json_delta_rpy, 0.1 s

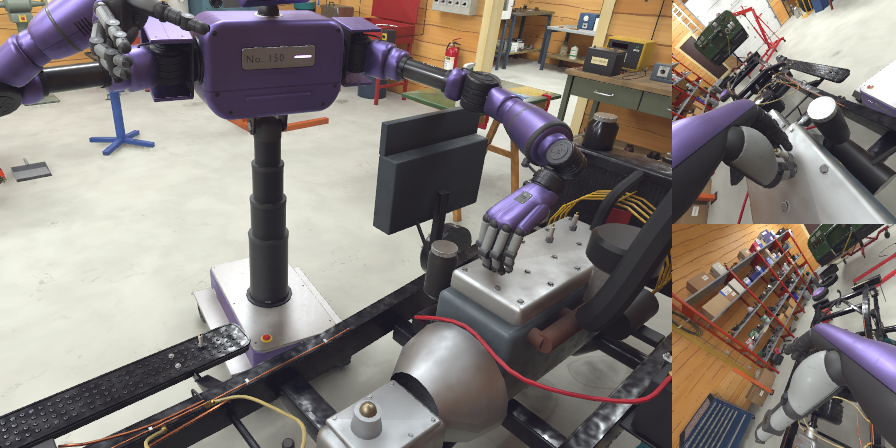R 624 -460 1492, 85 45 -27, 43 -89 -14, 168, tips 26 -19 216, 37 182 218, 7 183 219, -22 184 213, -49 181 180. L 912 363 900, 2 -2 -100, 1 100 -2, 26, tips 27 -56 217, 37 -108 219, 7 -108 219, -22 -109 213, -48 -112 191. Camera 1799 -674 1677, -77 43 -47, 46 88 5

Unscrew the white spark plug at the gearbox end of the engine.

{"left": {"rotation": {"roll": 0.0, "pitch": 0.1, "yaw": -1.3}}}
